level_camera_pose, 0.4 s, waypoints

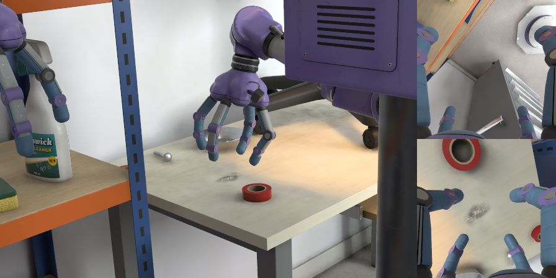R 19 452 1391, -24 97 -9, -85 -16 50, 109, tips 0 -65 179, 65 0 179, 0 64 179, -65 0 179. L -317 235 875, 0 100 0, 76 0 65, 195, tips 0 110 179, 110 0 179, 0 -110 179, -110 0 179. Camera 528, -2 29 96, 100 6 0
R505613598476597491415484550109t500500500i500500500m500500500r500500500 L421559469500600500576500565195t500500500i500500500m500500500r500500500

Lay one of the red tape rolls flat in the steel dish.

R507610589465592484448495585110
